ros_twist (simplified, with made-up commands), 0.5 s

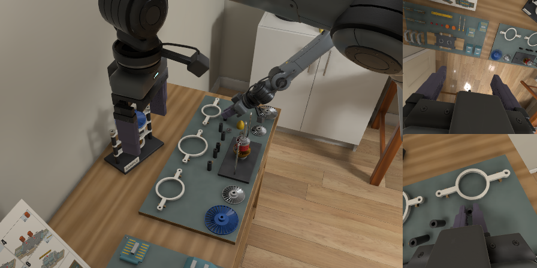R 577 -384 55, 66 -9 -75, -13 -99 0, 15. L 541 374 625, 0 0 -100, 0 -100 0, 94. Base. Camera 311 790 1042, 22 -70 -68, -95 -33 3

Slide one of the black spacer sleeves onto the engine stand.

right_twist: {linear: {x: -0.022, y: 0.053, z: 0.120}, angular: {x: 0.00, y: 0.00, z: 0.02}}
right_gripper: {position: 0.000}
left_twist: {linear: {x: 0.000, y: 0.000, z: 0.000}, angular: {x: 0.00, y: 0.00, z: 0.00}}
left_gripper: {position: 0.094}
cmd_vel: {linear: {x: 0.000, y: 0.000}, angular: {z: 0.000}}
